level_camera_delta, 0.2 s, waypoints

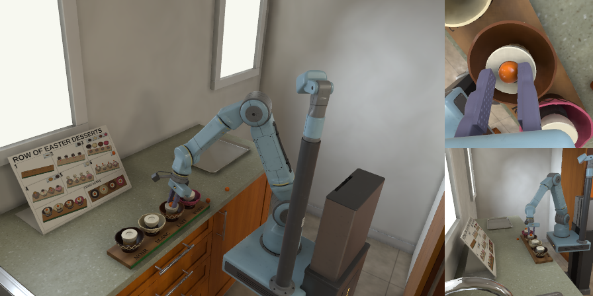R -143 791 1141, -28 94 -21, -59 0 81, 25. Base. Camera 884, 3 43 90, 100 -7 0

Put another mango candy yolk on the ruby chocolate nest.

R500499501 B500500500
